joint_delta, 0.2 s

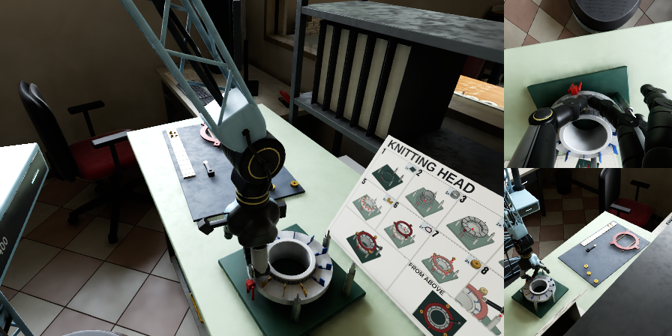R joints 25 35 17 121 -22 27 -81, 598 -103 89, 0 0 -100, 0 100 0, 0, tips 0 -13 175, 30 99 174, 0 10 178, -30 99 174. Torso joints 580. Base. Camera 476 -516 632, 23 79 -57, 96 -28 0

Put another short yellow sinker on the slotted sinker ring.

R500500500500500500500507t500496500i500500500m500504500r500500500 B500500500
